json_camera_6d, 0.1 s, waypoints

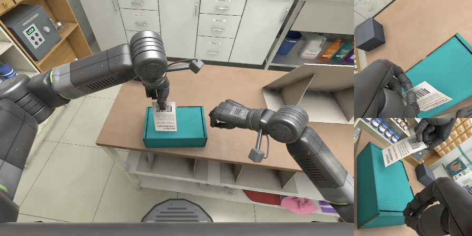R 132 20 573, -17 29 94, -81 -58 3, 0, tips 15 42 124, 23 51 125, 6 50 125, -10 41 60, -22 41 55. L -44 -30 538, 0 81 59, 1 59 -81, 0, tips 18 -46 104, 18 -58 108, 6 -45 63, -10 -43 56, -22 -42 51. Base. Head 0 55. Camera 1453, 0 -57 -82
{"right": {"position": [0.132, 0.020, 0.573], "rotation": [-0.558, 0.761, -0.330, -0.812, -0.582, 0.031], "gripper": 0.000, "thumb": [0.015, 0.042, 0.124], "index": [0.023, 0.051, 0.125], "middle": [0.006, 0.050, 0.125], "ring": [-0.010, 0.041, 0.060], "little": [-0.022, 0.041, 0.055]}, "left": {"position": [-0.044, -0.030, 0.538], "rotation": [1.000, -0.007, 0.013, 0.014, 0.587, -0.810], "gripper": 0.000, "thumb": [0.018, -0.046, 0.104], "index": [0.018, -0.058, 0.108], "middle": [0.006, -0.045, 0.063], "ring": [-0.010, -0.043, 0.056], "little": [-0.022, -0.042, 0.051]}, "base": [0.000, 0.000, 0.000], "head": [0.000, 0.960]}

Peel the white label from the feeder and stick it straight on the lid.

{"right": {"position": [0.134, 0.020, 0.573], "rotation": [-0.558, 0.762, -0.329, -0.812, -0.582, 0.030], "gripper": 0.000, "thumb": [0.015, 0.045, 0.123], "index": [0.023, 0.049, 0.125], "middle": [0.006, 0.049, 0.125], "ring": [-0.010, 0.040, 0.059], "little": [-0.021, 0.040, 0.054]}, "left": {"position": [-0.026, -0.028, 0.537], "rotation": [1.000, -0.010, 0.005, 0.010, 0.553, -0.833], "gripper": 0.000, "thumb": [0.022, -0.060, 0.094], "index": [0.023, -0.041, 0.096], "middle": [0.007, -0.044, 0.063], "ring": [-0.010, -0.043, 0.056], "little": [-0.021, -0.041, 0.052]}, "base": [0.000, 0.000, 0.000], "head": [-0.013, 0.954]}
